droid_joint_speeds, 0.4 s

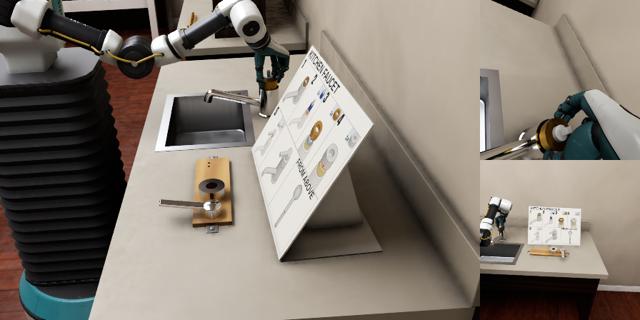R joints 59 0 62 25 -90 -40, 672 -158 104, 0 0 -100, 70 72 0, 48, tips 15 14 125, 24 78 126, 6 77 126, -10 40 66, -22 39 59. Torso joints 336. Base. Camera 525 -1461 608, 3 86 -50, 100 -7 -4

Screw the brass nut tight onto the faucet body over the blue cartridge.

[0.37, 0.06, -0.69, 0.29, -0.09, -0.80, 0.56, 0.001, -0.011, 0.000, 0.000, -0.018, -0.002, 0.000, -0.006, -0.002, 0.000, 0.000, 0.000, 0.000, 0.000, 0.000, 0.000, 0.000, 0.000, 0.000]
